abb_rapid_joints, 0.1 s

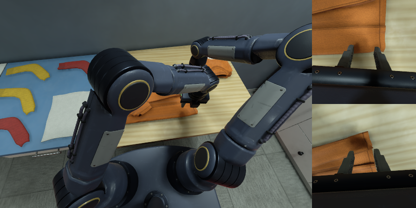R joints 20 30 24 100 -37 60 -148, 459 -256 77, -3 1 -100, -18 -98 0, 43. L joints -60 58 -1 81 -19 56 61, 340 -214 77, 13 1 -99, -16 -99 -3, 44. Torso joints 458. Base. Camera 39 -12 655, 49 -7 -87, -15 -99 0
T_ROB_R: MoveAbsJ [20.4,29.8,23.6,100.2,-36.9,60.0,-147.9], vmax, fine, tool0;
T_ROB_R: g_MoveTo 42.7;
T_ROB_L: MoveAbsJ [-60.4,58.1,-1.5,81.2,-18.9,56.4,61.4], vmax, fine, tool0;
T_ROB_L: g_MoveTo 44.1;
Set_torso [457.9];
Set_base [0.0,0.0,0.0];

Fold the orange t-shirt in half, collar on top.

T_ROB_R: MoveAbsJ [20.6,31.4,24.4,100.2,-38.1,59.9,-152.4], vmax, fine, tool0;
T_ROB_L: MoveAbsJ [-60.9,61.8,-2.1,76.3,-16.8,57.3,65.6], vmax, fine, tool0;
